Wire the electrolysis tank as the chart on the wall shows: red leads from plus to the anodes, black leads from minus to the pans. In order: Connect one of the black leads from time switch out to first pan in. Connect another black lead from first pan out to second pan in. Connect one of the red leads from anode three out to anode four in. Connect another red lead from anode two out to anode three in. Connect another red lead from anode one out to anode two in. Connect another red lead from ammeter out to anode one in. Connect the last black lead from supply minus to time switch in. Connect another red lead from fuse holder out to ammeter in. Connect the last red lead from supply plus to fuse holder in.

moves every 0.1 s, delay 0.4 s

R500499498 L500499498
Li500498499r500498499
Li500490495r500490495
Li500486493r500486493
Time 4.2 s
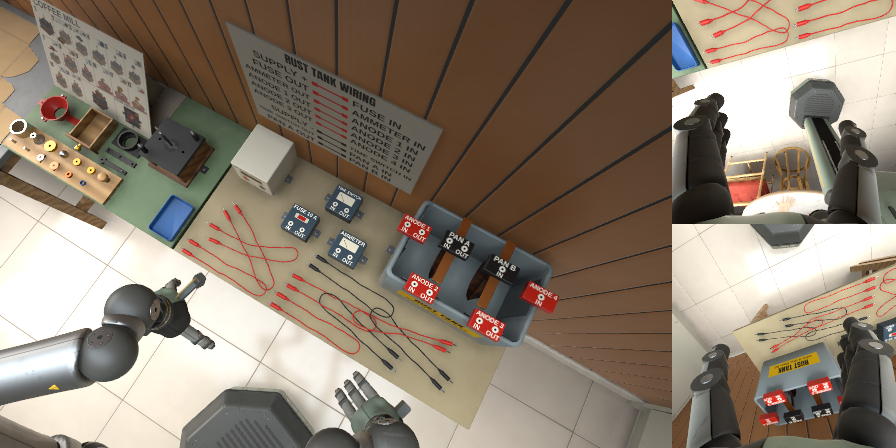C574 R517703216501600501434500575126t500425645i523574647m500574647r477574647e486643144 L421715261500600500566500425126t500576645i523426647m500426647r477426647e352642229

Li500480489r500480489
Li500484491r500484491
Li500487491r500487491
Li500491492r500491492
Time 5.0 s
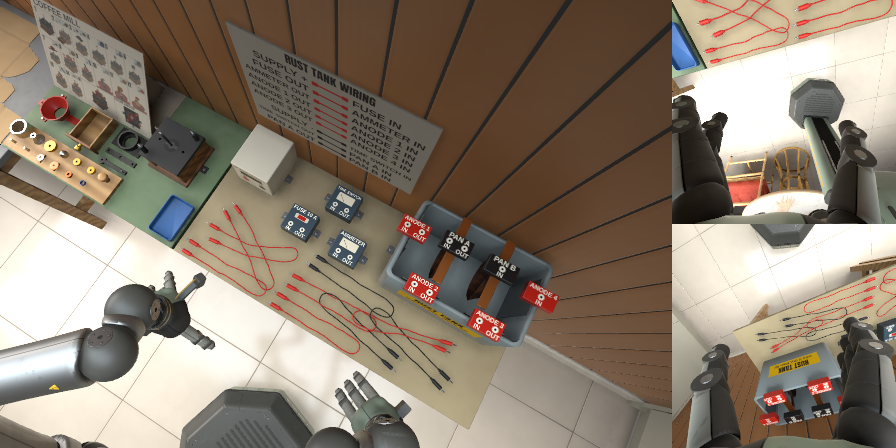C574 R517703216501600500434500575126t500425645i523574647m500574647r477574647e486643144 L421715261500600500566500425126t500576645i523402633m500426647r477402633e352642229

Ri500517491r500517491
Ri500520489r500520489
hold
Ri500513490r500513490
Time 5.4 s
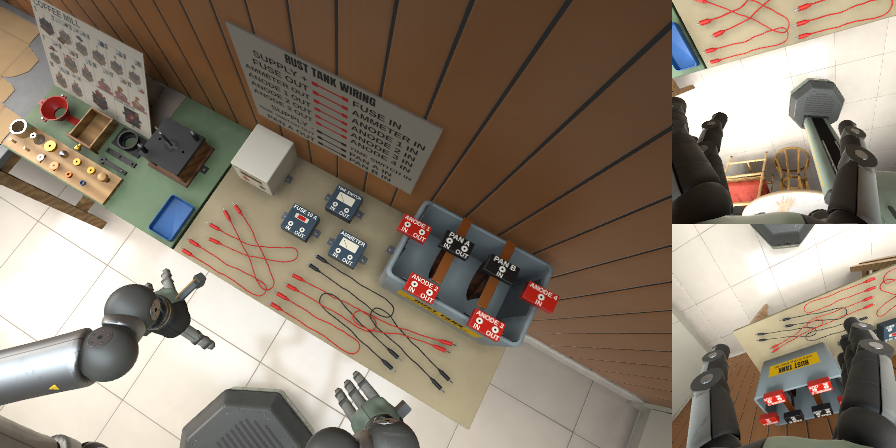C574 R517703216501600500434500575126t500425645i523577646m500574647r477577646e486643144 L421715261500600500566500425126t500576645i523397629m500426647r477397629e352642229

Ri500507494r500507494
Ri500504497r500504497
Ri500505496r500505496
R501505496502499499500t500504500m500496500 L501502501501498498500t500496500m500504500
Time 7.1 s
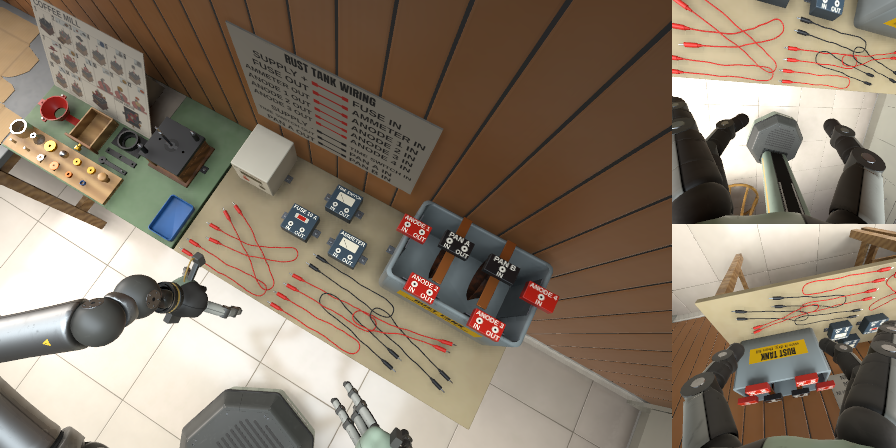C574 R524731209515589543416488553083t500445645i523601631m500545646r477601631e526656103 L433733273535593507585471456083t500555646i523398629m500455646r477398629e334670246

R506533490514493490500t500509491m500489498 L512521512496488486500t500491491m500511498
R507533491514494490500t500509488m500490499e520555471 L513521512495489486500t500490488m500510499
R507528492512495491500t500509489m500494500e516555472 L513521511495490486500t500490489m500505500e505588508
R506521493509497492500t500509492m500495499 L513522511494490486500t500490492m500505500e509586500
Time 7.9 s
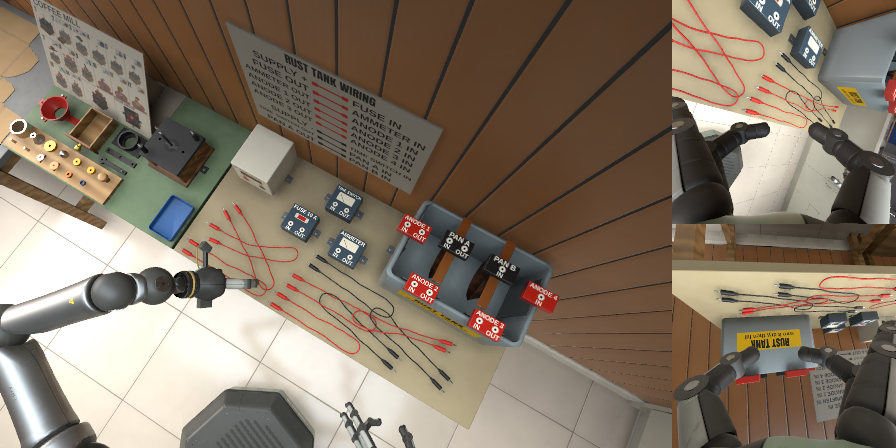C574 R531759202524561576405498532037t500466631i523601631m500521631r477601631e542689081 L445751285567573514574433492038t500533631i523398629m500478631r477398629e330725254

L505508504497496494500t500495500
Lt500498500
Rt500500499i500501499m500497498r500501499 Lt500498498i500501501m500505497r500501501
Rt500503498i500498501m500492496r500498501 Lt500499500i500500499m500500499r500500499
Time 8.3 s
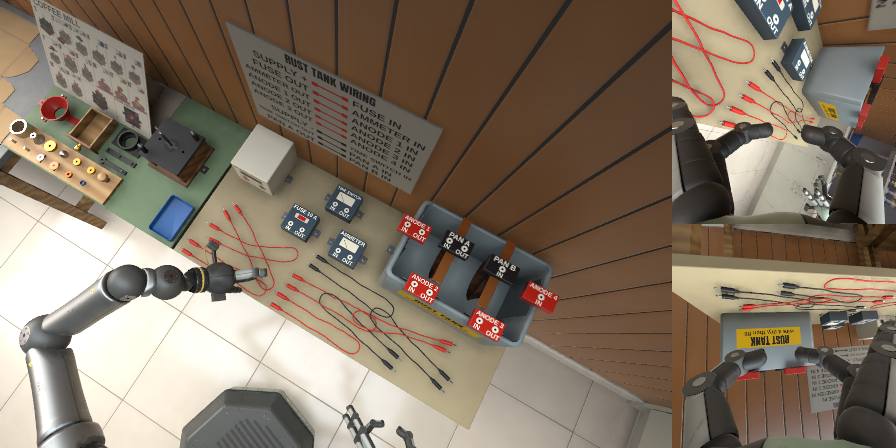C574 R532761202525557578405499531027t500474629i523601631m500519631r477601631e542692079 L450760290578560516560420508027t500526629i523398629m500481631r477398629e331744249

Rt500501500i500501499m500501500r500501499 Lt500499499m500502499
Ri500503497r500503497 Lt500499500m500498501
Ri500504496r500504496 Lt500499500i500496496m500498501r500496496
R499499498i500504496m500502501r500504496 L499498498i500496496r500496496
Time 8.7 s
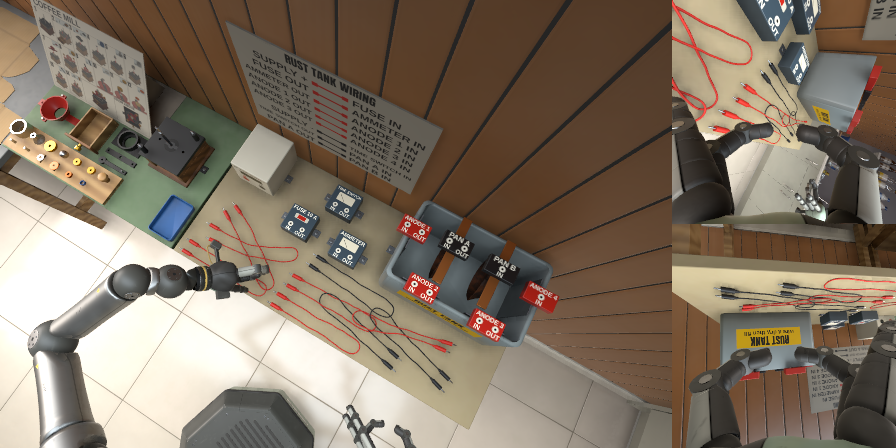C574 R532761201525557578405499531022t500478629i523601631m500518630r477601631e542692079 L451761291580558517557418511021t500522629i523398630m500483630r477398630e332746248

Ri500503498r500503498 Li500496496r500496496
Ri500502498r500502498 L499498498i500496496r500496496
Ri500504496r500504496 Li500496496r500496496
R500499499i500502498r500502498 Li500496496r500496496
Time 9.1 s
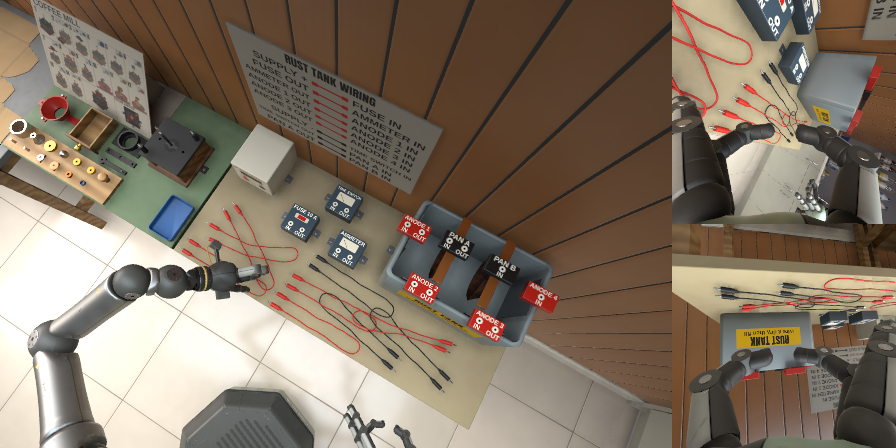C574 R532761202525558578405499531022t500479629i523599632m500519630r477599632e542692079 L451761291580558517557418511022t500521629i523401632m500482630r477401632e332746248

L500499499
Re502513497
Re503524493
Re503527494 Li500496496r500496496
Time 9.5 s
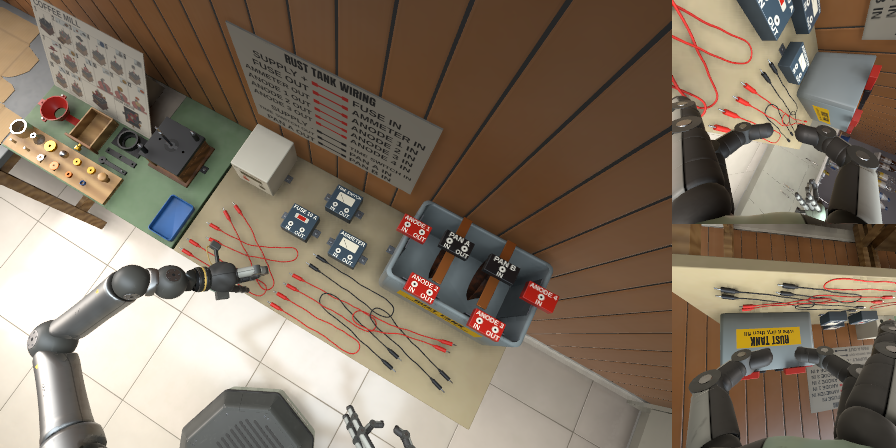C574 R532761201525558578405499531022t500479629i523601630m500519630r477601630e542692078 L451761291580558517557418511022t500521629i523401632m500481630r477401632e331746248

Re502525495
R499499500e502523498
Re500523498
R499499499e500523498 Li500496496r500496496
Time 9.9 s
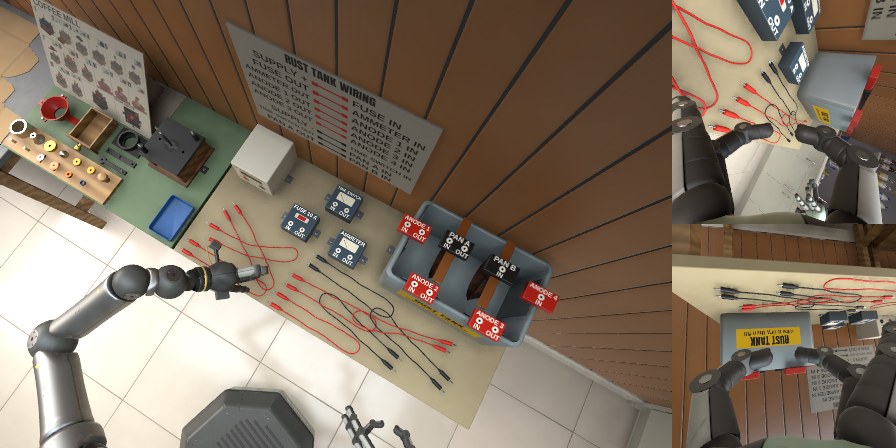C574 R532761201525558578405499531022t500479629i523602629m500519630r477602629e543700076 L451761291580558517557418511022t500521629i523401633m500481630r477401633e332746248

Re500523498
Re499525499
Re499523500
R500499500e499523501 Li500496496r500496496
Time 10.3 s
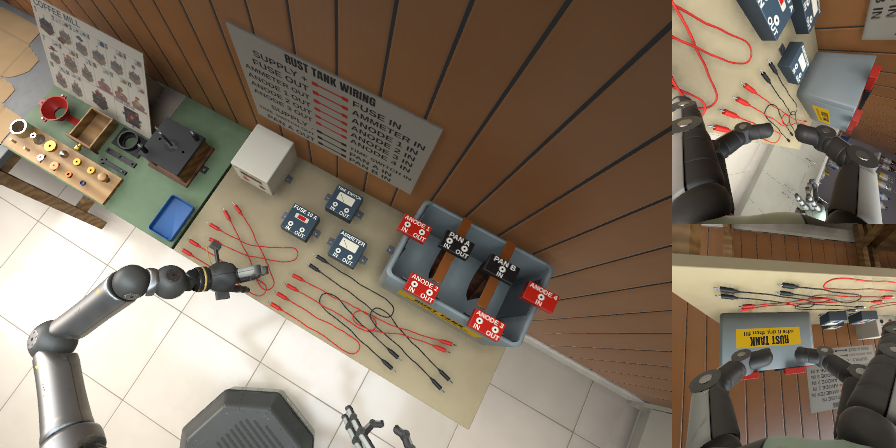C574 R532761201525558578405499531022t500479629i523602629m500519631r477602629e543710075 L451761291580558517557418511022t500521629i523402633m500481630r477402633e332746248

Re499522501
Re498524501
R499499499501500499500e496525502
Re495525503 Li500496496r500496496
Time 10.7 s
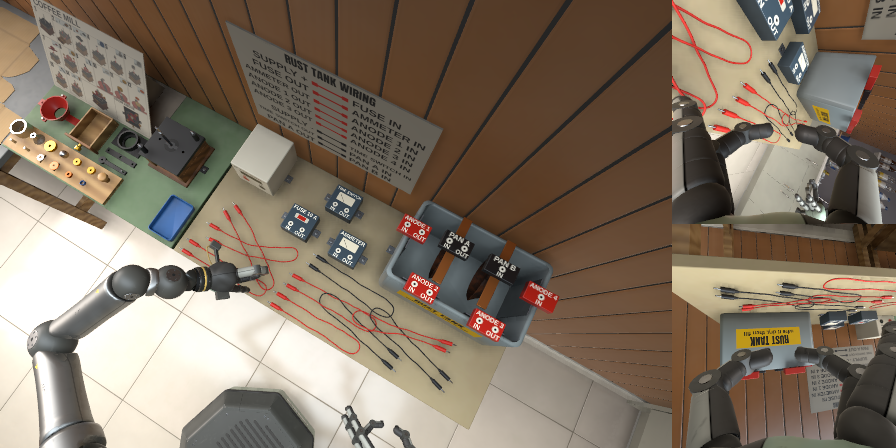C574 R532761201525558578405499531022t500479629i523602629m500519631r477602629e543720075 L451761291580558517557418511022t500521629i523402633m500481630r477402633e332746248

Re495526504
Re494527506
R500499500e493528507
Re492528509 Li500496496r500496496
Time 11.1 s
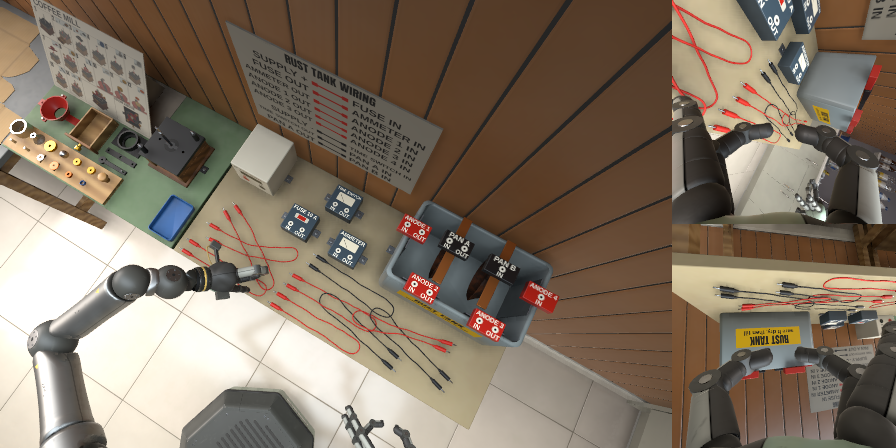C574 R532761201525557578405500531022t500479629i523602629m500519631r477602629e541730075 L451761291580558517557418511022t500521629i523402633m500481630r477402633e332746248

Re491529510
Re493521508
hold
hold
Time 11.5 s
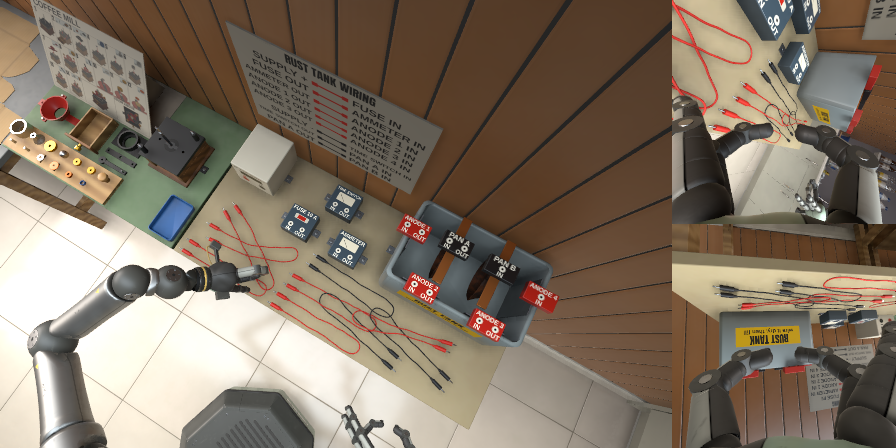C574 R532761201525557578405500531022t500479629i523602629m500519631r477602629e538741078 L451761291580558517557418511022t500521629i523402634m500481630r477402634e332745248

Li500496497r500496497
hold
hold
R499497499 L500496499i500496496r500496496
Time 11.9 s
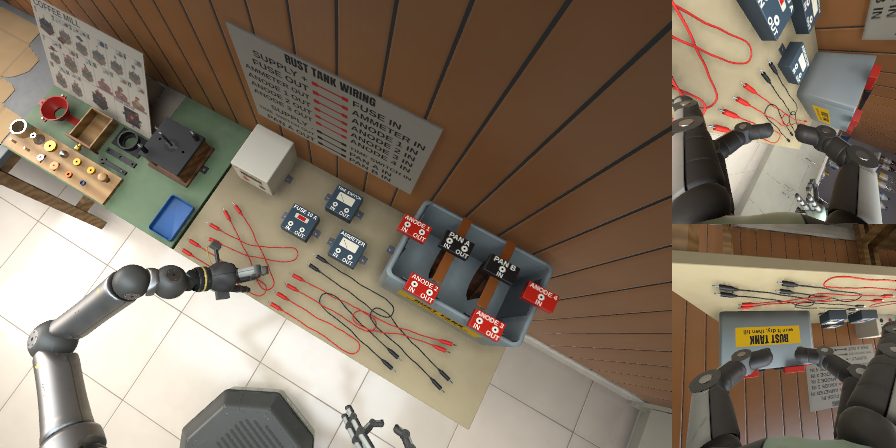C574 R532761201526557578405500531022t500479629i523602629m500519631r477602629e536746079 L451761291580558517557418511022t500521629i523403634m500481630r477403634e332745248

R499492499e500494500 L500492499e501496500
R500487499e500488500 L499487499i500496497r500496497e501490499
R500482498e500483500 L499481499e500483499
R499478498e501480501 L499477498e500479501
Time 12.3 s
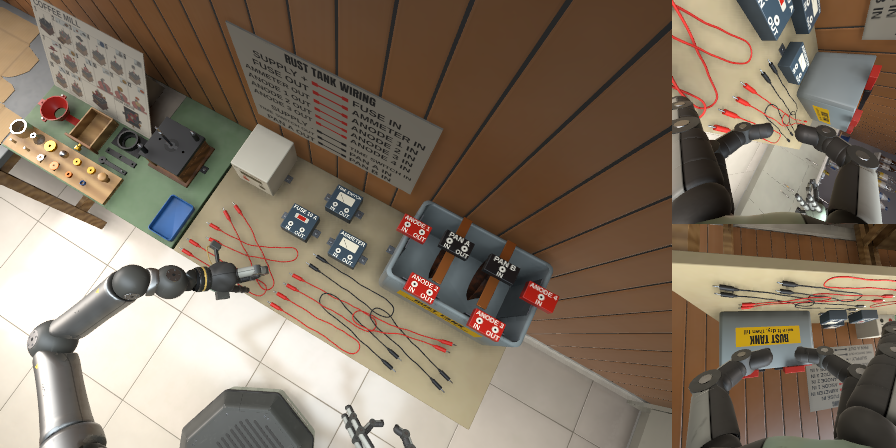C574 R532761201526557578405500531022t500479629i523602629m500519631r477602629e537746080 L451761291580558517557418511022t500521629i523400632m500481630r477400632e332745248

R499473499e502477503 L500473499i500499499r500499499e500476502
R500475499e501477503 L500474499e500476502
R500477499e500479501 L500477499e500478501
R500478499e500479501 L499478498e500479500
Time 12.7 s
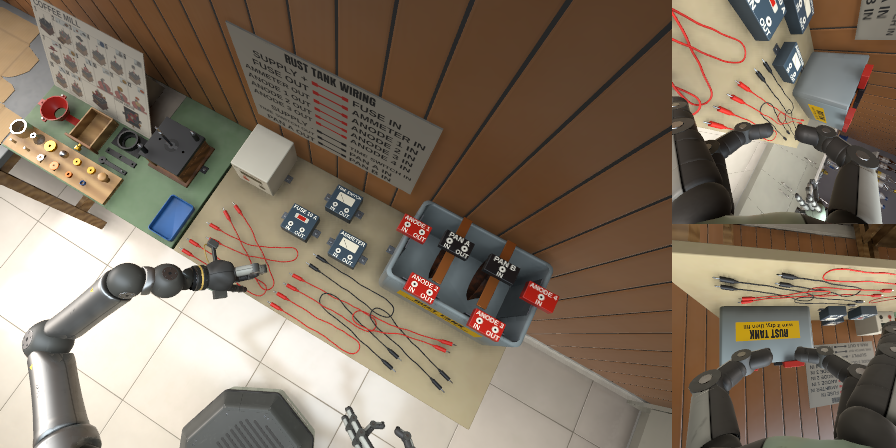C574 R532753201526557578405500531022t500479629i523602629m500519631r477602629e537739080 L451753291580558517557418511022t500521629i523398629m500481630r477398629e332739248

R500477499e500478501 L499477499e500478500
R500477499e500478501 L500477498e500478500
R499478499e500479500 L500478498e500478500
R499477499e500478500 L500477499e500478500
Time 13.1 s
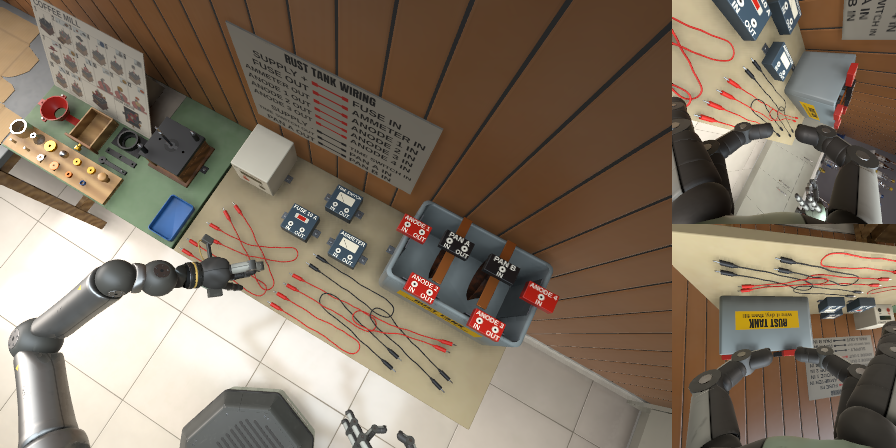C574 R532743201526557578405500531022t500479629i523602629m500519631r477602629e537729080 L451743291580558517557418511022t500521629i523398629m500481630r477398629e332729248

R500477498e500478500 L499477499e500477500
R500478498e500479500 L499478499e500478500
R500477499e500479501 L499477499e500478500
R499476499e500478501 L500476499e500478501
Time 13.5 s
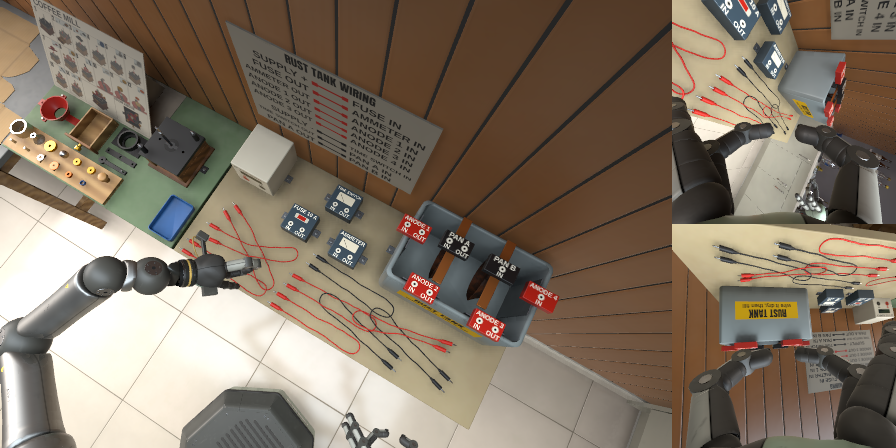C574 R532733201526557578405500531022t500479629i523602629m500519631r477602629e537719080 L451733291580558517557418511022t500521629i523398629m500481630r477398629e332719248

R499478499e500479500 L500477498e500478500
R500479499e500480500 L500479498e500478500
R500478498e500479500 L499478499e500478500
R500476498e500478501 L499476499e500477500
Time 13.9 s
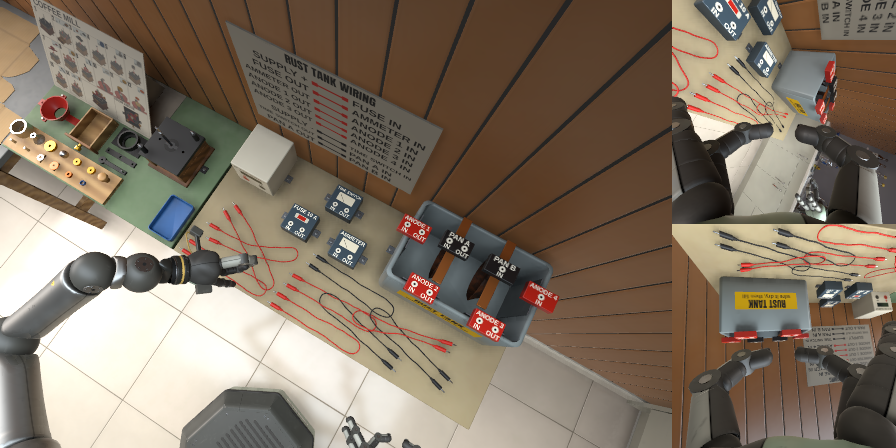C574 R532724201526557578405500531022t500479629i523602629m500519631r477602629e537710080 L451724291580558517557418511022t500521629i523398629m500481630r477398629e332710248

R499478499e500479500 L499477498e500478500
R499481499e499481499 L500481498e500480499
R500485499e498484498 L500485499e500483498
R500491498e498490498 L500491499e500490499
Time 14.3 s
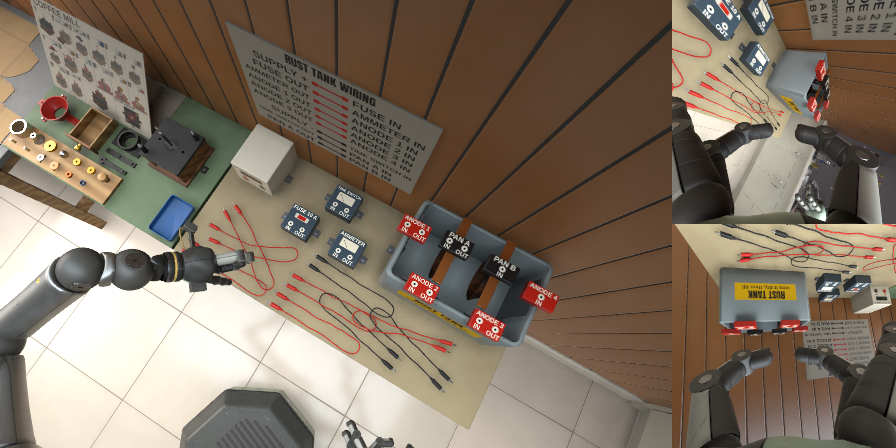C574 R532714201526557578405500531022t500479629i523602629m500519631r477602629e537700080 L451714291580558517557418511022t500521629i523398629m500481630r477398629e332700248

Le500496500
hold
L499498499
R500498499
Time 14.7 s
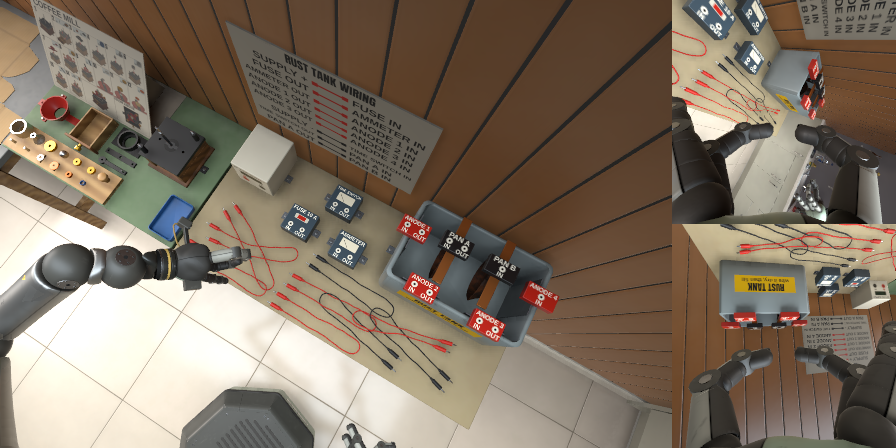C574 R532708201526557578405500531022t500479629i523602629m500519631r477602629e536693079 L451708291580558517557418511022t500521629i523398629m500481630r477398629e332693248

hold
B501500501
B507498506
B517496514
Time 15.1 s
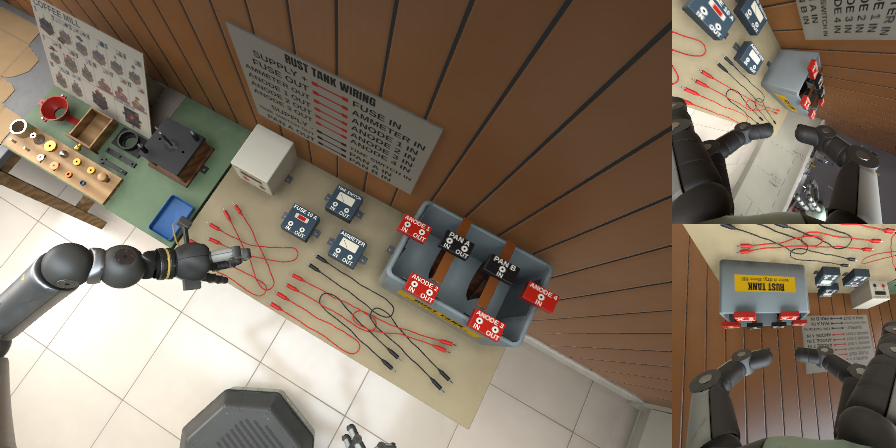C574 R532708201526557578405500531022t500479629i523602629m500519631r477602629e536693079 L451708291580558517557418511022t500521629i523398629m500481630r477398629e332693248

B528494523
L504501501500500500500 B538493531
L503500501 B547491538
B551490542
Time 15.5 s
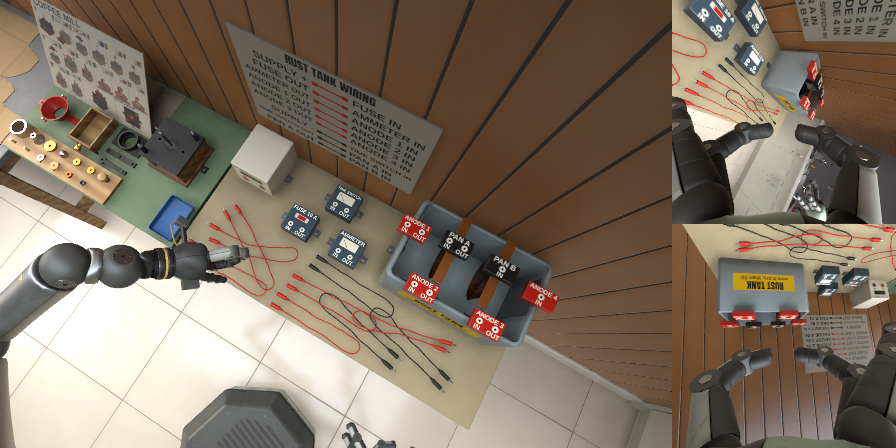C574 R532707205524557579404500529022t500479629i523602629m500519631r477602629e540693084 L449707293580557519556418512022t500521629i523398629m500481630r477398629e332693248

B555489545
B555490546
B551490543
B548491540
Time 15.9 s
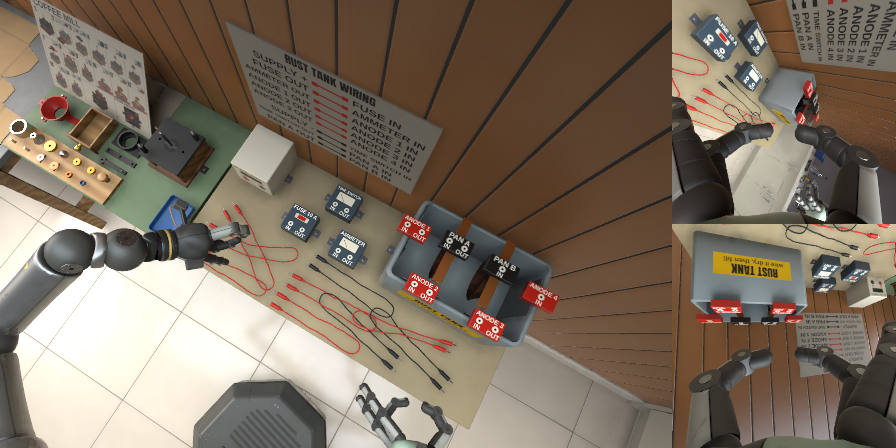C574 R541708229515557580402500519022t500479629i523602629m500519631r477602629e561694108 L449708308577558527555418518022t500521629i523398629m500481630r477398629e337693249

B540492533
B531494526
B520496517
B509498508
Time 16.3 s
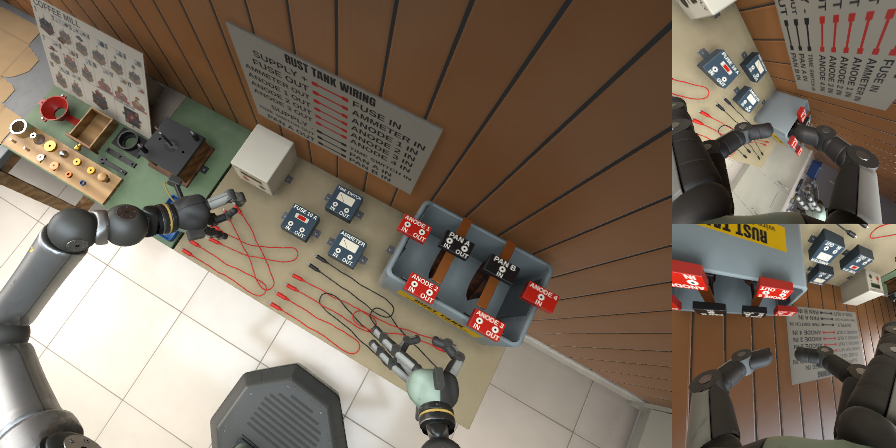C574 R546708258505557582400500506022t500479629i523602629m500519631r477602629e581693140 L445708324573558537552418525022t500521629i523398629m500481630r477398629e341693251

hold
hold
hold
hold
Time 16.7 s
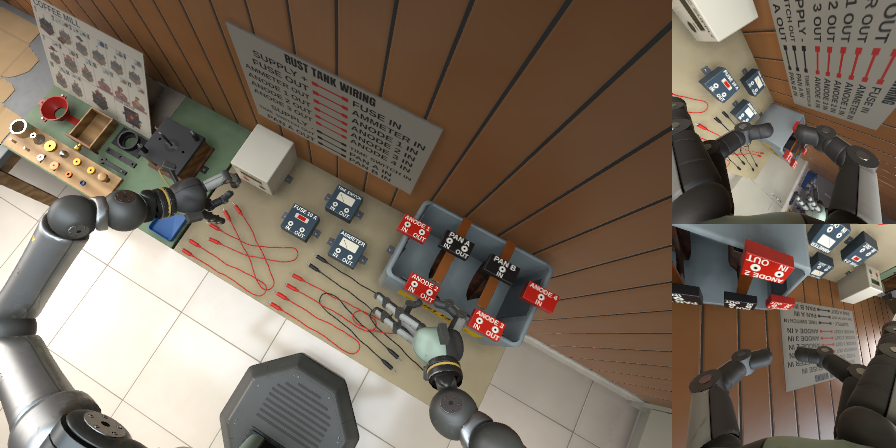C574 R547708270500557582400500501022t500479629i523602629m500519631r477602629e589693155 L443708331571558541550418528022t500521629i523398629m500481630r477398629e342693252

hold
hold
hold
hold
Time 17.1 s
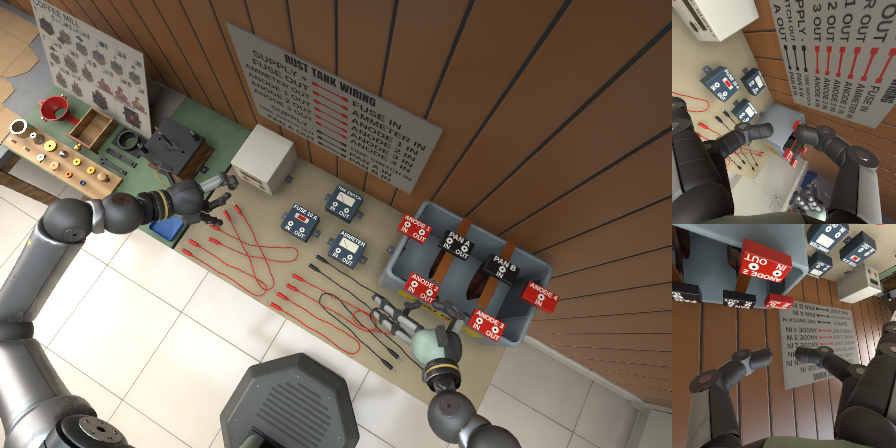C574 R547708269501557582400500501022t500479629i523602629m500519631r477602629e589693155 L442708330571557541550418528022t500521629i523398629m500481630r477398629e342693252

hold
R491504502 L501503498497498498500
R481510507 L502507498494496496500
R471518512 L503511497491494495500
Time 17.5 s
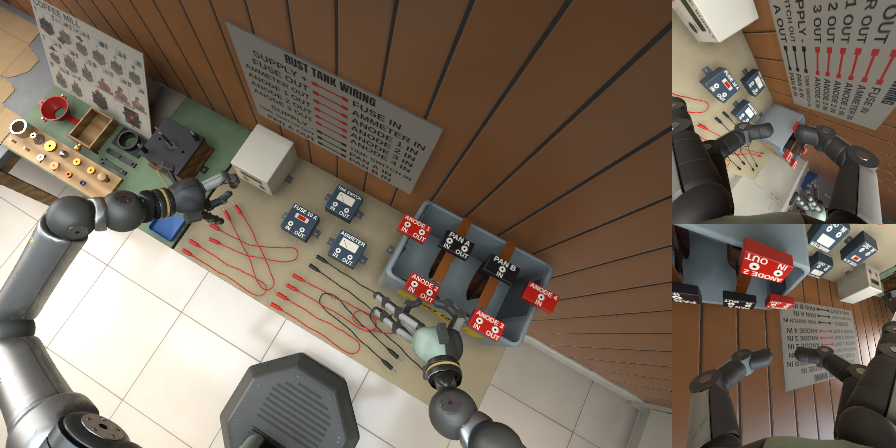C574 R547708270500557582400500501022t500479629i523602629m500519631r477602629e589693155 L442708330571557541550418528022t500521629i523398629m500481630r477398629e342693252

R464523514 L503514496488492493500
R462527514499500500500 L504516495487491493500
R463530514498499500500 L504516494486491493500
R465531513495498500500 L504515495487492493500
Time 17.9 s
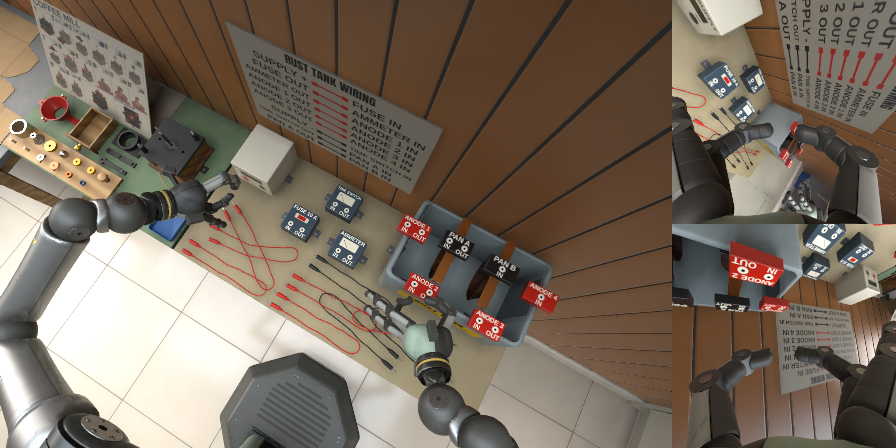C574 R540713273500557582400500501022t500479629i523602629m500519631r477602629e585698161 L443711330572557540545419537022t500521629i523398629m500481630r477398629e343696251

R465533513492497501500 L504516495486492492500
R467532513491496501500 L504516495486492493500
R468535513491496500500 L505516495486491493500
R469535512491496500500 L505515495487491493500
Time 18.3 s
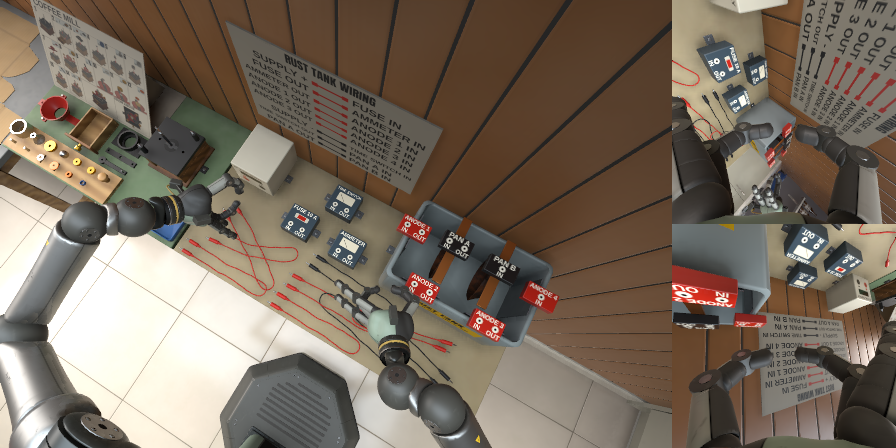C574 R523726279499561579400500499022t500479629i523602629m500519631r477602629e576709172 L445718328573557538529424558022t500521629i523398629m500481630r477398629e345701249

R470535512491497501500 L504515495487491493500
R471536512491497501500 L504515495486492494500
R471538512491496501500 L505515495486492494500
R473538511491496501500 L505515495486491493500
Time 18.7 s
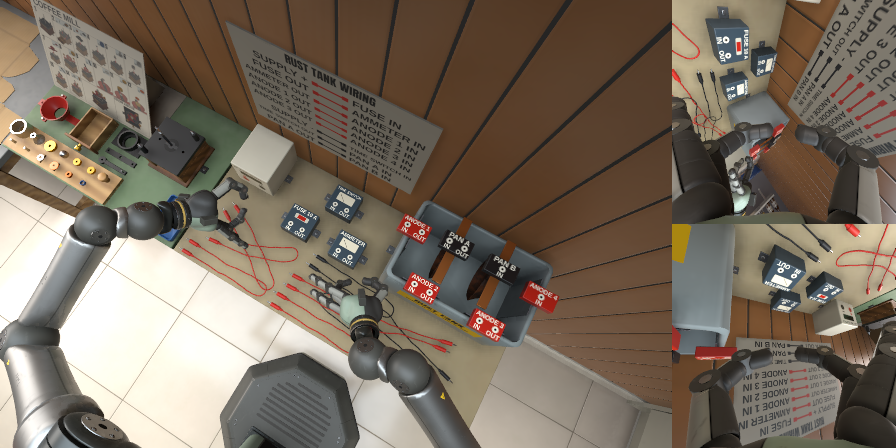C574 R509742285495571570400499494022t500479629i523602629m500519631r477602629e566714184 L446725327575556535513436576022t500521629i523398629m500481630r477398629e348707247

R474538511491496501500 L504516495486491494500
R475539511491496501500 L504515495486492494500
R476540511491496501500 L504515496486492494500e511513496
R477541510491496501500 L504515495486492494500
